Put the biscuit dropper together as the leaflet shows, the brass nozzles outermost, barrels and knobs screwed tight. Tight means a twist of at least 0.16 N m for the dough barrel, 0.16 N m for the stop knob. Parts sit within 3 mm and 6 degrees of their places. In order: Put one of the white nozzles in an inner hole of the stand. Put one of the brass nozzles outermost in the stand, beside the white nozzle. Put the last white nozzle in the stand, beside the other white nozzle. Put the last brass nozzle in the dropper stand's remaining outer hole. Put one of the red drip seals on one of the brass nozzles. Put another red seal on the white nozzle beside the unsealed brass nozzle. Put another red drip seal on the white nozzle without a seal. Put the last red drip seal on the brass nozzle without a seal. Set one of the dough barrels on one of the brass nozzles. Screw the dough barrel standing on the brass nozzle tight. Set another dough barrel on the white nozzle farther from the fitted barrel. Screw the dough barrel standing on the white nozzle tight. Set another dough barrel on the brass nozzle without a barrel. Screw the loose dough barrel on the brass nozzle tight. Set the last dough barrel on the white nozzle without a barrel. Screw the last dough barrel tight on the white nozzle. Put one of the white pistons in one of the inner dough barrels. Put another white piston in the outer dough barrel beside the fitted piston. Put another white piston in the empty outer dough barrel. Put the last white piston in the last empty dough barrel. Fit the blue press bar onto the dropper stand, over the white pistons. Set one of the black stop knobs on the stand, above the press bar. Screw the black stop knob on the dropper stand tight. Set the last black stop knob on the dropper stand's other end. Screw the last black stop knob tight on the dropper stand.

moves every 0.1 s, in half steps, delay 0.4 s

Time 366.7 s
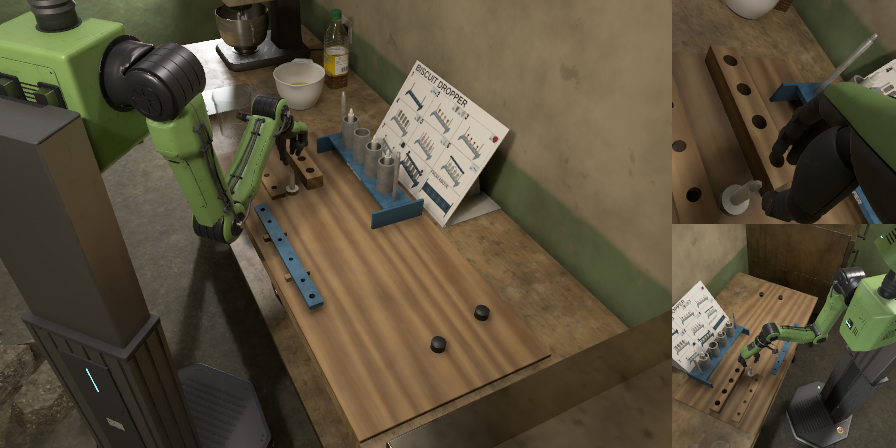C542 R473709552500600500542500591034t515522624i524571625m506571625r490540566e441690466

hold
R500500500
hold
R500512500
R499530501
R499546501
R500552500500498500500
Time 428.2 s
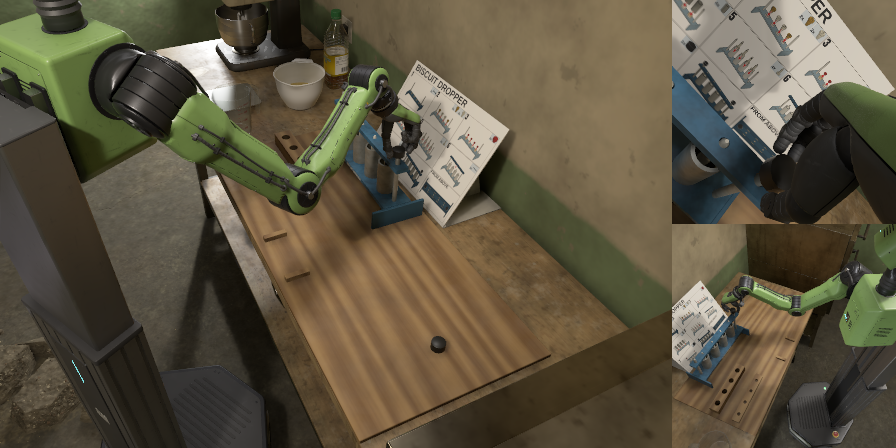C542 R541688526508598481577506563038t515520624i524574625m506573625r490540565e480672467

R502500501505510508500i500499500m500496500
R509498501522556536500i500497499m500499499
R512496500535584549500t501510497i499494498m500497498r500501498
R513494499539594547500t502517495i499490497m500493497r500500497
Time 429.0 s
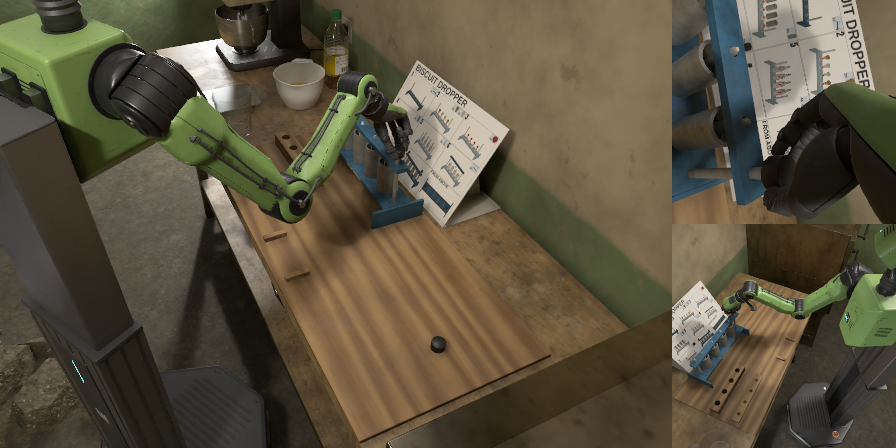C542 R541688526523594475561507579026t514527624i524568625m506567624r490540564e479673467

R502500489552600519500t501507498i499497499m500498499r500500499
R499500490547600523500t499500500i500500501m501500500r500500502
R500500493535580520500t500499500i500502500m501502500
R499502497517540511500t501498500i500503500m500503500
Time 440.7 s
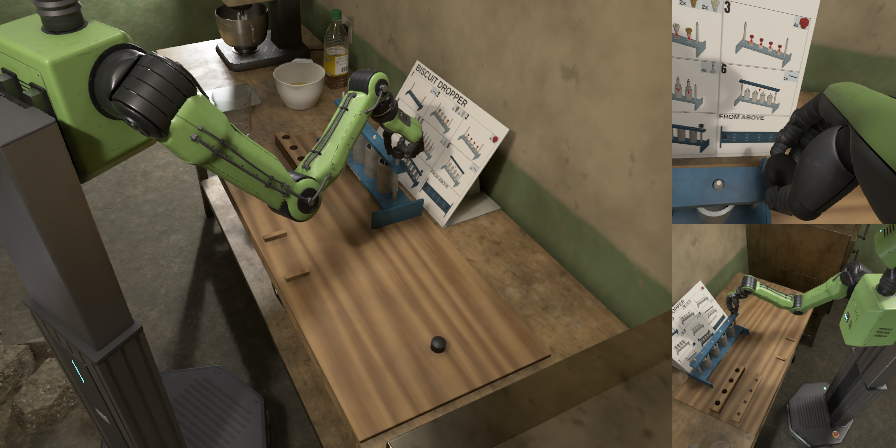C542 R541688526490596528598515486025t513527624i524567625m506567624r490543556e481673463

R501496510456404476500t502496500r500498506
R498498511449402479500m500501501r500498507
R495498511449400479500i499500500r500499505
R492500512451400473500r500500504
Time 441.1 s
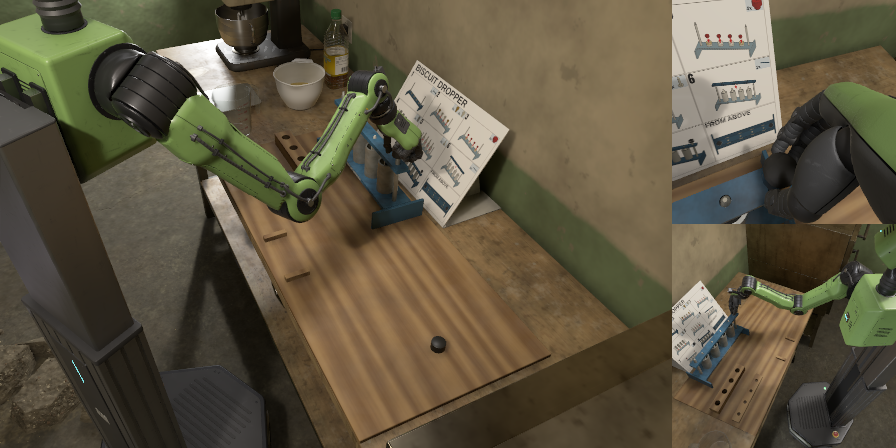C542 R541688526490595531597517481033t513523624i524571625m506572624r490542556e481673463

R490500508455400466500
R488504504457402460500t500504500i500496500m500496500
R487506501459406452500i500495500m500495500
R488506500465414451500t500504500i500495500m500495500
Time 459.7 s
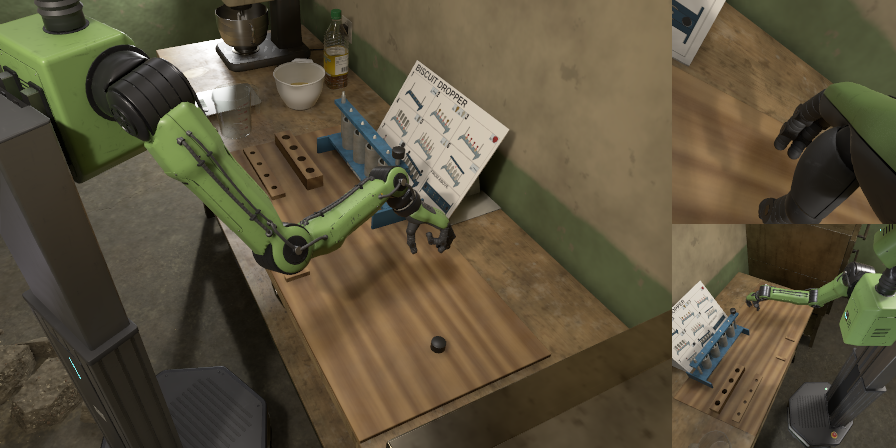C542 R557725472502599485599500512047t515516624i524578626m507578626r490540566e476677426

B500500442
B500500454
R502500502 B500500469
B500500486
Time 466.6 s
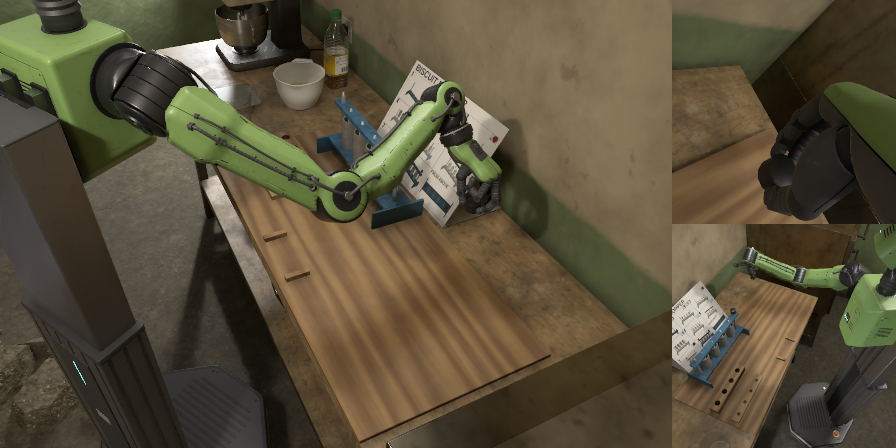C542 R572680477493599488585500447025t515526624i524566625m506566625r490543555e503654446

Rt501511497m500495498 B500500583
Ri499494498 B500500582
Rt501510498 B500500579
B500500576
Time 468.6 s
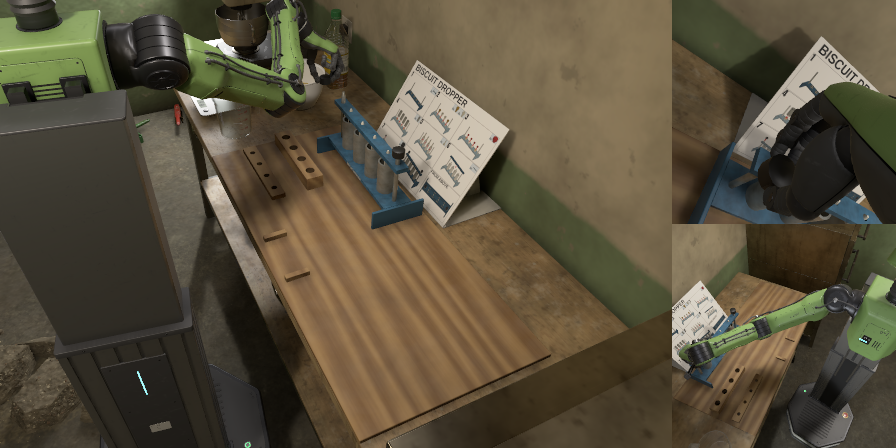C542 R496680605505599486596499526024t515526624i524566625m506566625r490543555e472654534

hold
hold
R524496494502514500500
R545494488502528500500
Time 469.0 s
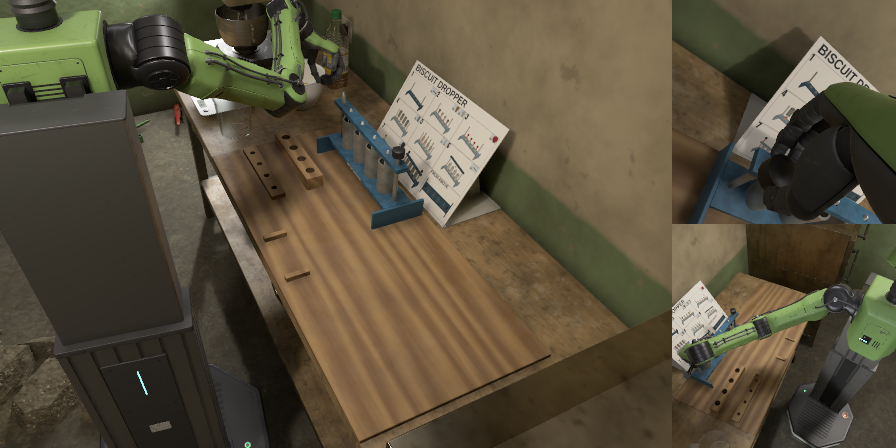C542 R496680605505599486596499526024t515526624i524566625m506566625r490543555e472654534

R557498487502536502500
R555506487504534502500
R535516491504522500500t501515496m499493497
R516524495502510500500
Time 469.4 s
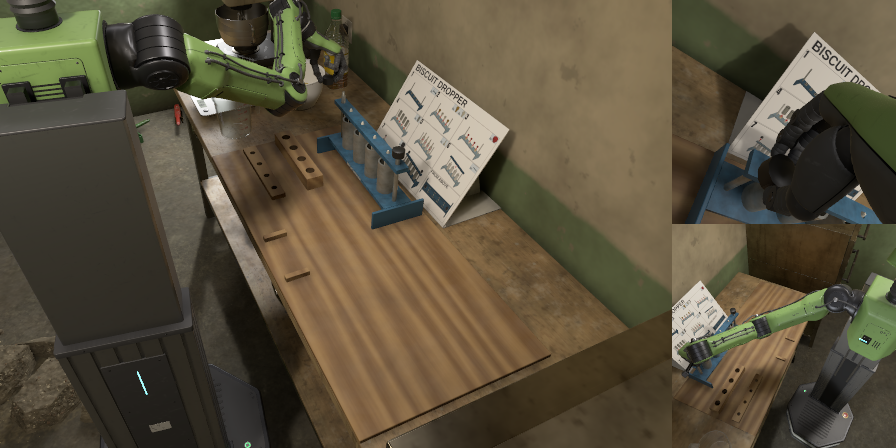C542 R499679604504599487598499519025t515526624i524566625m506566625r490543555e472653534

R504516496
R500506498
Rt501516496i499492498
R500500498500500500500
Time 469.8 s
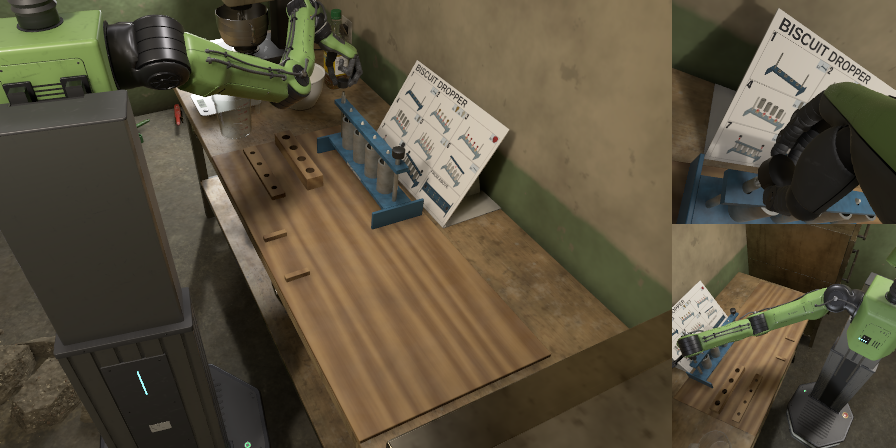C542 R509683602500599489600500499024t515526624i524566625m506565625r490543555e474650535

hold
R500502500502504500500
R498504500504508500500
R498506500
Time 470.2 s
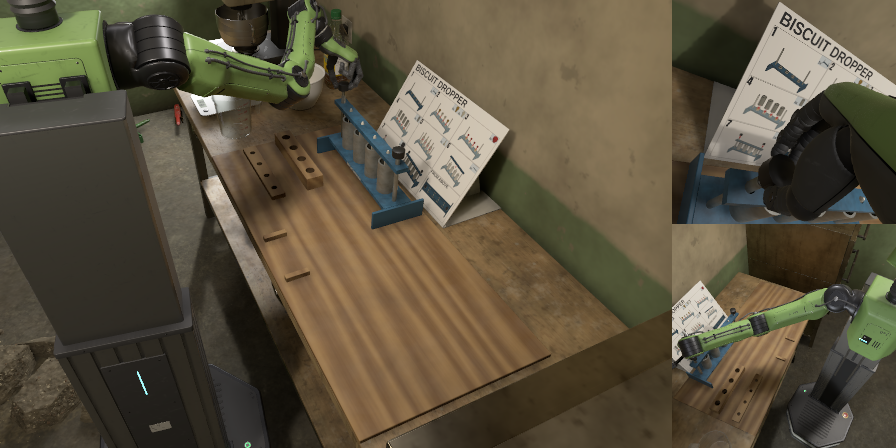C542 R509683602500599488600500499024t515527624i524566625m505565625r490543555e474650535

R500508500
R500508500
R498506500
R498506500
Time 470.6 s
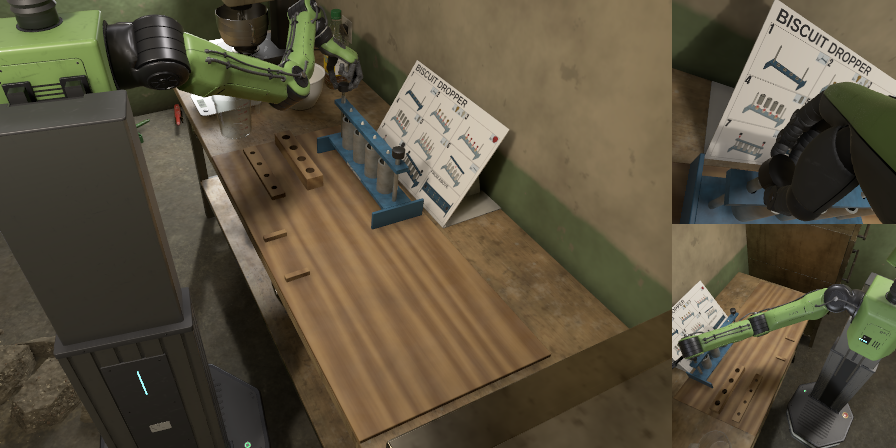C542 R509684602500600490600500495024t515527624i524566625m505566625r490543555e474650535

R500506500t501515497
R500504500
R498504500
Rt501514496i499493498m500494498
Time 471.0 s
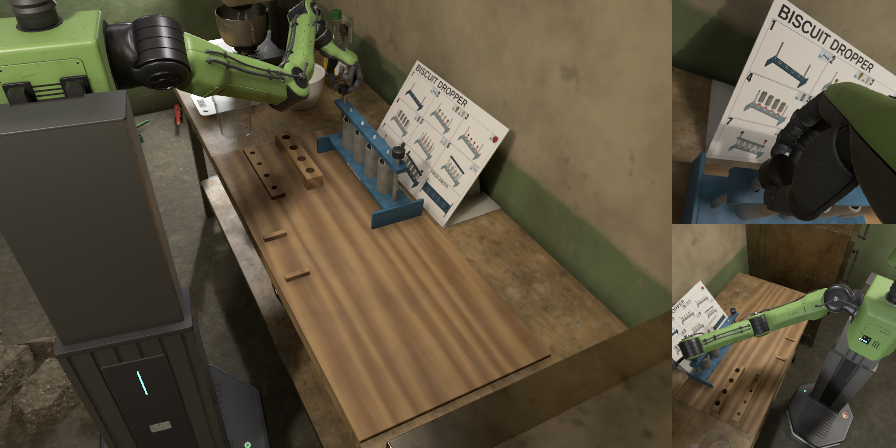C542 R509686602500600490600500495024t515527624i524566625m505566625r490543555e474651535

Rt501512497i499494499m500495499
Rt501511497
hold
Rt501508498i499495498m500496498
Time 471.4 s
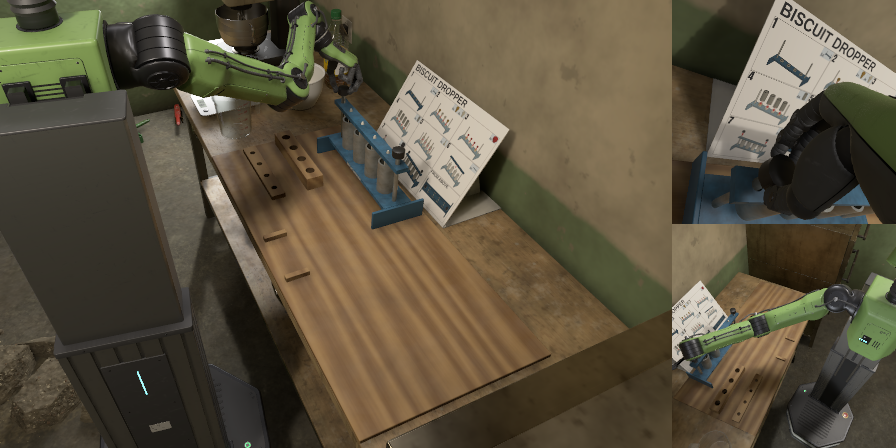C542 R509687602500600490600500495025t514527624i524567626m505566625r490543555e474651535

Rt500503500i500498500m500499500
Rt500499500i500501500m500501500
Rt500498500i500502500m500502500
Rt500497500i500503500m500503500
R500500500t500496500i500504500m500504500
Rt500495500i500506500m500506500r500498505
Rr500497506
Rm501503500r500498506
Rt501499500r500500505
R500500500498496500500r500500504
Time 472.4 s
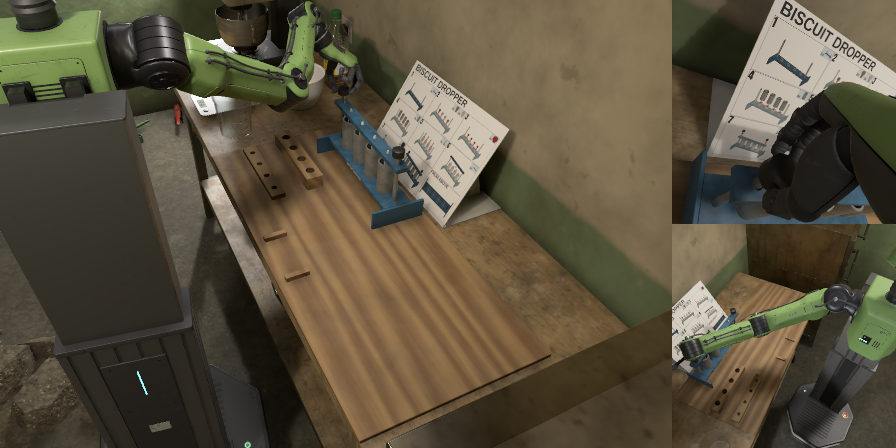C542 R509687602500600490600500495034t514522624i524571626m506571625r490543556e474651535

R498500502486470499500r500500503
R496500504474442498500
R496500504467430495500
R496502504467428493500
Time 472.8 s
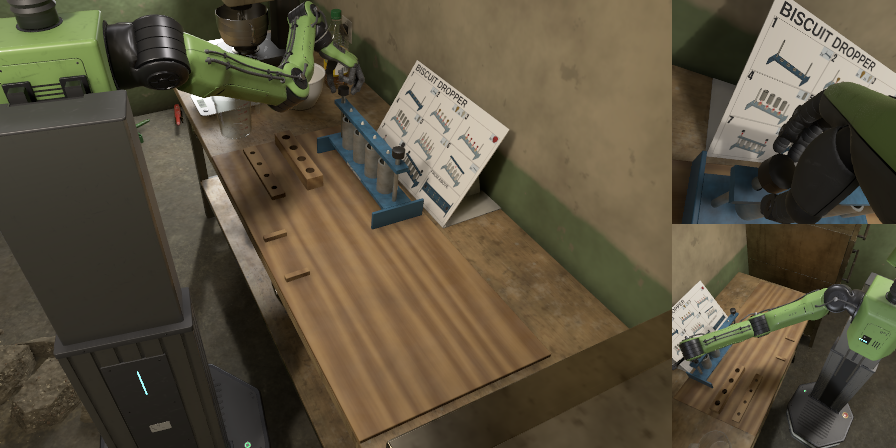C542 R509687602500600490600500495040t515519624i524575626m506574625r490540564e474651535

R494502505467428491500
R492504505465428489500t500504500i500495500m500496500
R492504503465428485500t500505500i500494500m500495500
R492504501467434485500t500505500i500494500m500495500
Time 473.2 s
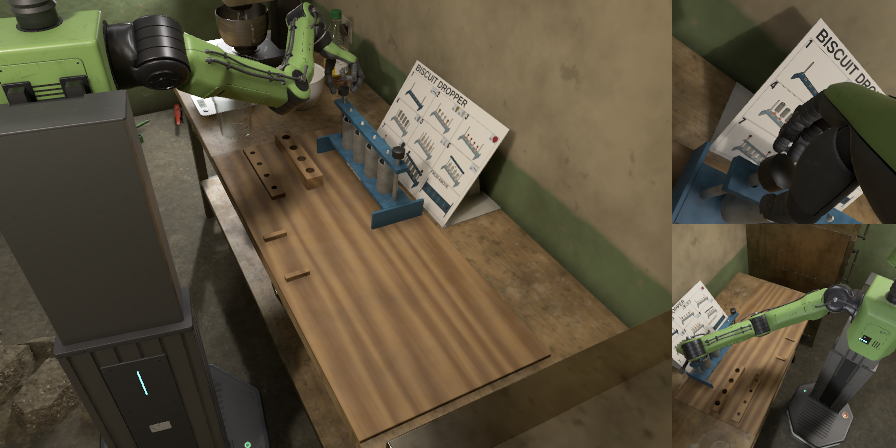C542 R509687602507597475595500530040t515519624i524575626m506574625r490540566e474652533

R494502501479460490500t500504500i500494500m500495500
R496500502492486497500t500504500i499499500m500495500
Rt500504500
Rt500506498i499494498m500497498
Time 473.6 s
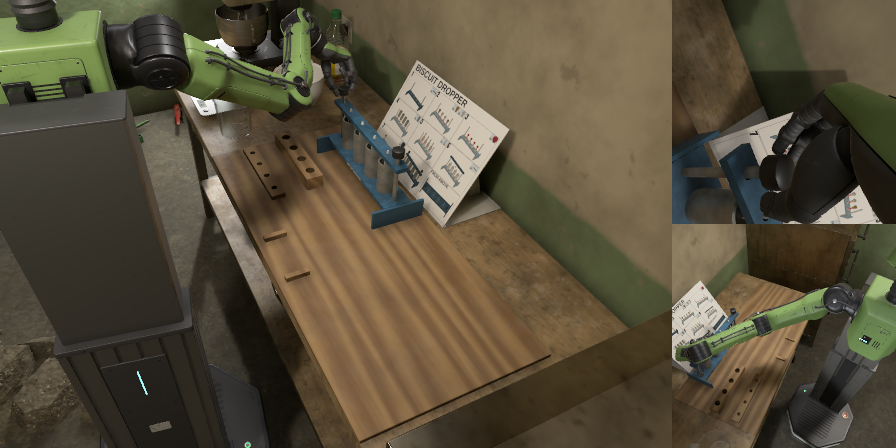C542 R509687602537584461562508578032t515523624i524570626m506570625r490540566e476655528

Rt501513496i499490497m500495497r500500497
Rt501512497i499491498
R502498500507524507500t501515496i499490498m499493498r500500497
R506496499520566522500t501516496r500500497
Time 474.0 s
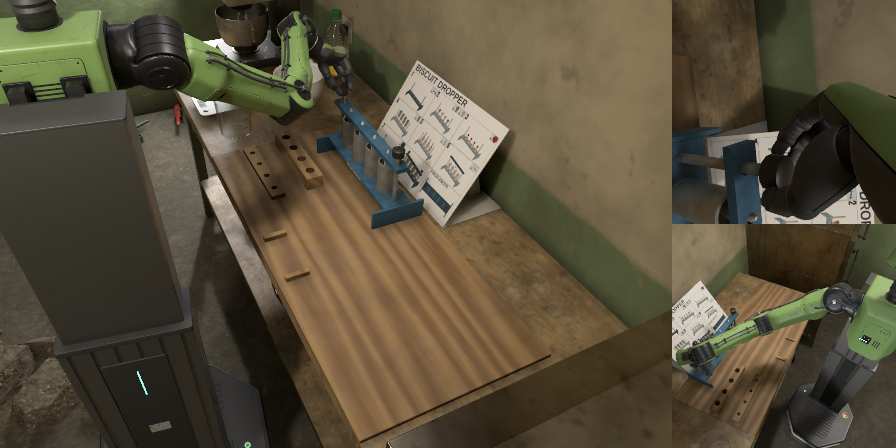C542 R508687602544581461553512584028t515526625i523569626m506567626r490540566e476656528

R508496499531596527500t501515496
R510496497536606523500t501517495i499489497m500493497r500500497
R507496493537610513500t503518495m500492497r500501497
R505496491537612507500m500493498
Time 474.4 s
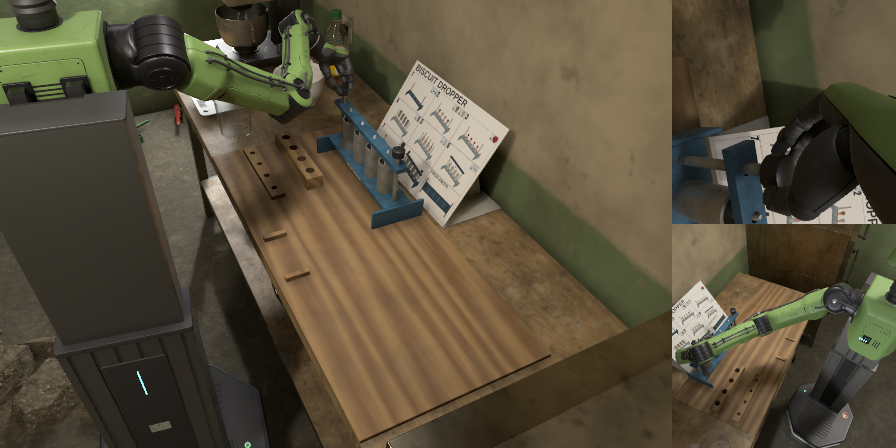C542 R509687602528586458569512571025t515527624i524568626m506566625r490540562e474653532

R503496492534614499500r500501498
R501496492532612495500
R499498492527612491500t502509498i499495499m500497499
R497498492525614488500t500499500i500501500m500499500r500500501
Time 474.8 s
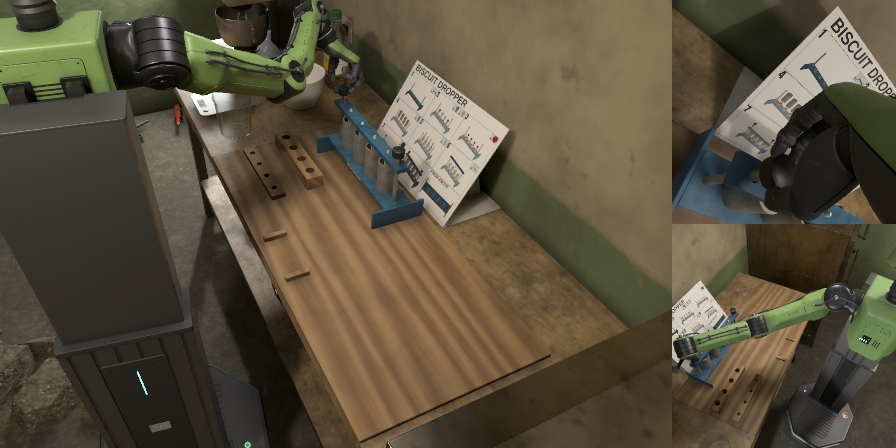C542 R509687602492596474599511512024t514527624i524567625m506565624r490541558e472648539

R498498496517590490500t500499500i500502500m500501500
R498500498508544495500t500498500i500503500m500503500
R500500500498486500500t500497500i500504500m500504500
R502500502486430505500t501495500i500505500m500505500r500499502
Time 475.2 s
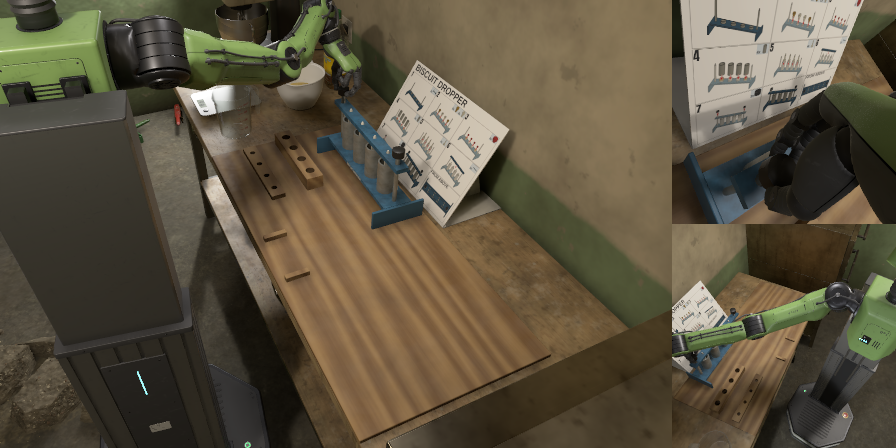C542 R509687602490599509569514429026t514526624i525567625m506566624r490541557e468640546

R504500504479398510500t501496500i499503500m500504501r500499505
R503500506473388510500m500503501r500499506
R499500508470388507500t501499500r500500505
R495500509468388503500
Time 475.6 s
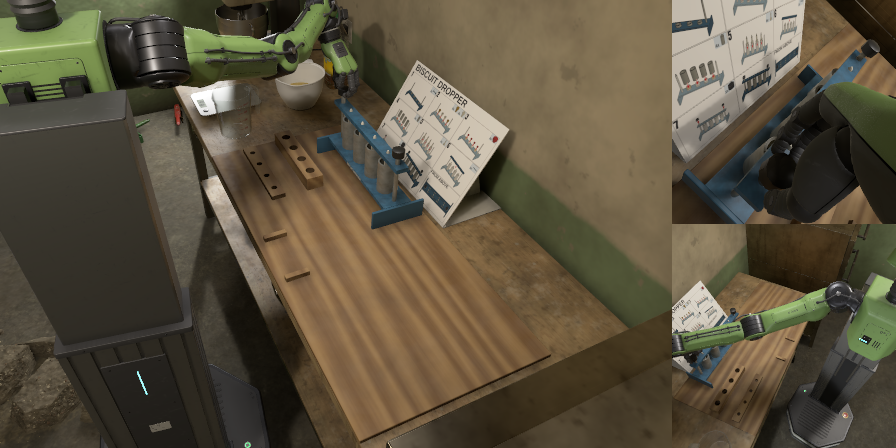C542 R509687602489599508572513432034t514522624i525572625m506570624r490541559e468641546

R493500509466388497500m501501500
R493502507463388489500r500500501
R490504503464392481500t500505500i500495500m500495500
R488504501465394473500t500504500m500495500
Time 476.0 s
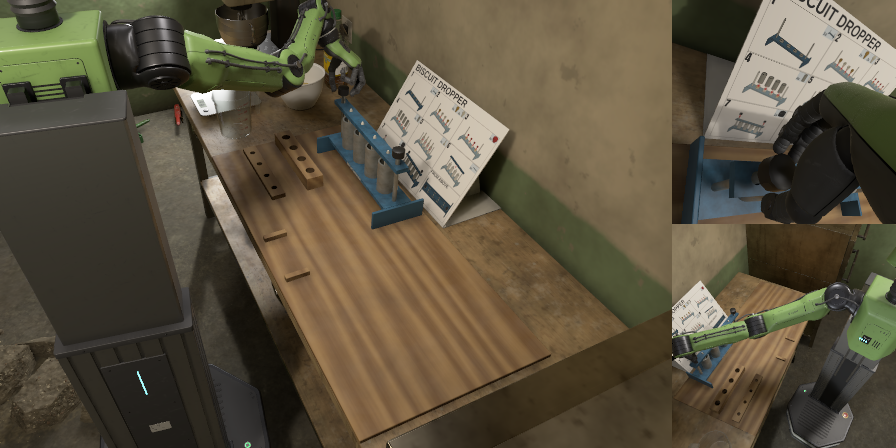C542 R509687602491597476599511505038t515520624i524574625m506573625r490540565e471647540

R488502501474418476500t500504500i500495500m500495500
R492502501487460487500t500503500i500500499m500495500
R500500502505514506500t500503501
R506498503520566522500t500503501m500500499
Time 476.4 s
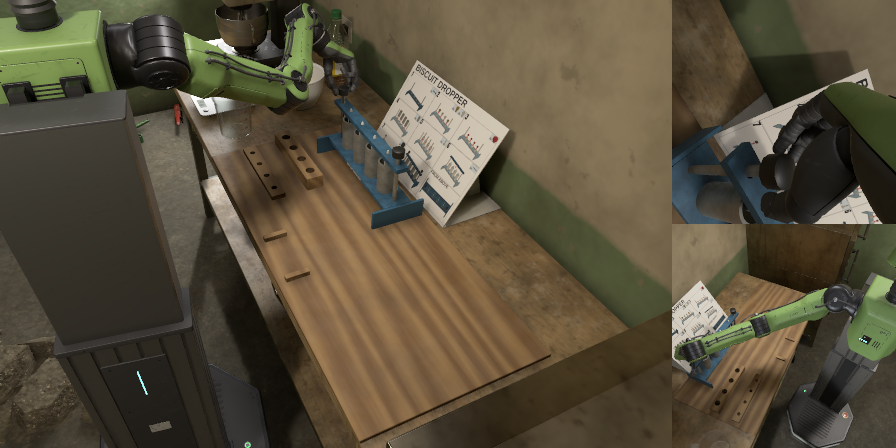C542 R509687602532585459567511574032t515523624i524571626m506570625r490540566e475654531

R508496501531596527500t500502499i500499500m500497499
R508496497536606523500t502510497i499495500m500494498r500500498
R509496493535610515500t502517495i499492499m500490497r500500497
R507496491537612507500t502519494i499491498m499490496r500500497
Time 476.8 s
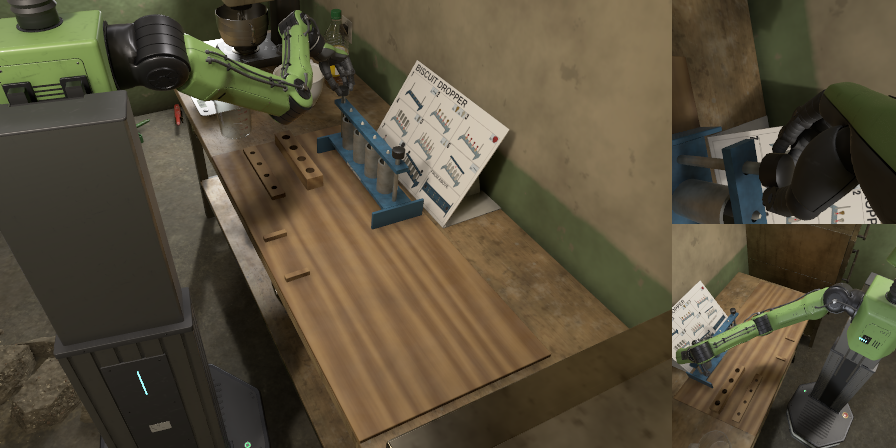C542 R509687602535584459563511577029t515525625i524571625m506567626r490540566e475655529

R503498490534612499500t502520494m499489497r500500497
R501498490532612495500i499492498r500500497
R499498492527612491500t501510498i500496499m500495499r500500499
R497498492525614490500t499500500i500501500m501500500r500500502
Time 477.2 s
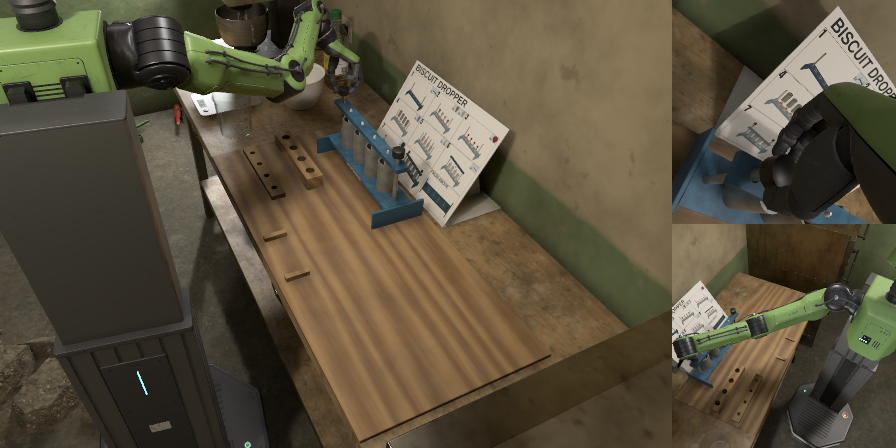C542 R509687602492596473599512512026t515527624i523568625m507566625r490540564e472648539

R497498494517590490500t499499500i500502500m501502500
R498498498508544495500t500498500i500503500m500503500
R500500500498486500500t501497500i500504500m500504500
R502500504487430507500m500503500
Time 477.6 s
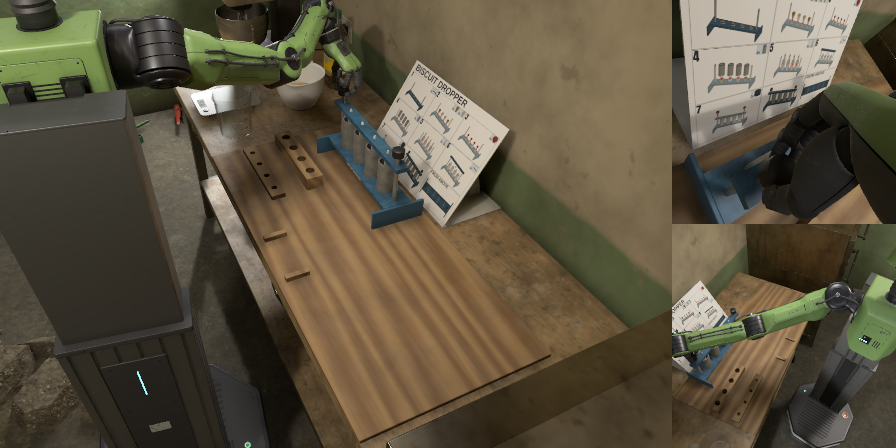C542 R509687602490599509569514429027t515525625i524568625m506566625r490540562e468640546

R504500504479396510500t500497500m500503500
R503500506475388508500m500503500r500500501
R499500508470388507500i500501500r500500502
R495500509466388503500t500499500r500500502
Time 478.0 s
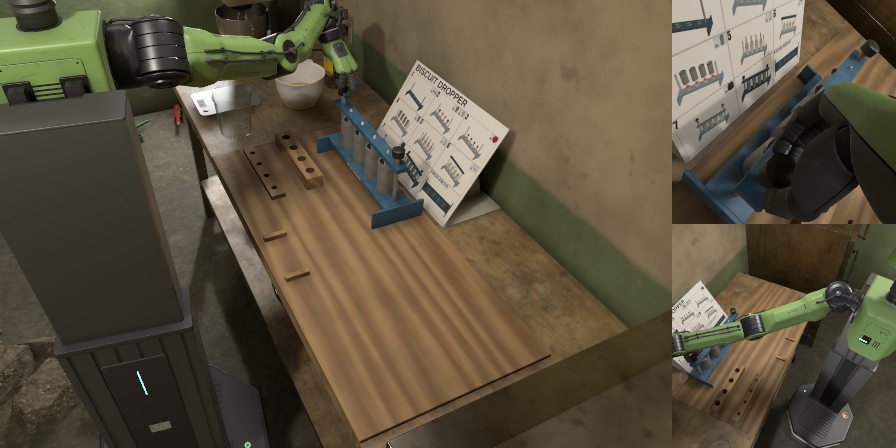C542 R509687602491599511565514426033t515523625i524572625m506570625r490540563e468638547

R493502509464388497500
R491502507463390489500r500500501
R490502505464392481500t500506500i500496500m500496500
R488504503465394473500
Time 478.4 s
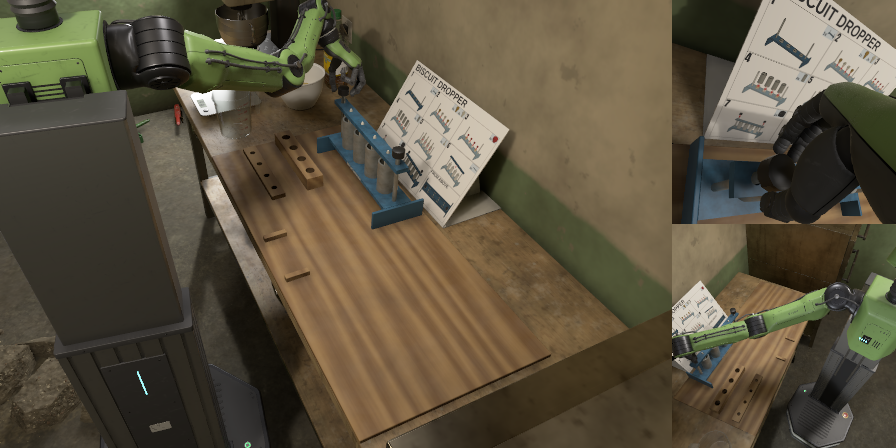C542 R509687602491597476599511506038t515521625i524573625m507574625r490540565e471647540

R488504501474418476500i500496500m500495500
R492502501487460487500t500504500i500499500m500495500
R500500502505514506500i500501500m500495500
R508498501520566522500t500506498i500497499m500498499
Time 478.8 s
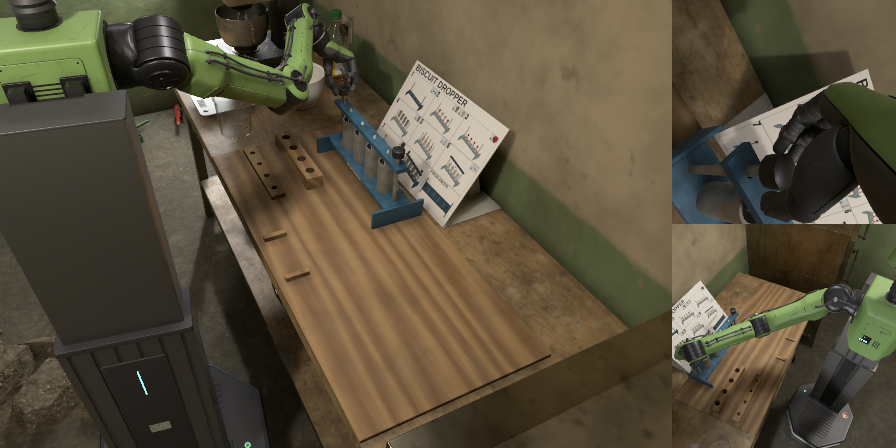C542 R509687602525587459573511567033t515523625i524571625m507572625r490540566e473652534

R510496501531596527500t501513496i499493499m499495498r500500497
R508496499536606523500t503520494i499490498m499493497
R508496495537610515500i499492498r500500497
R507496493537614507500t504520494i499492498m500493497r500500497
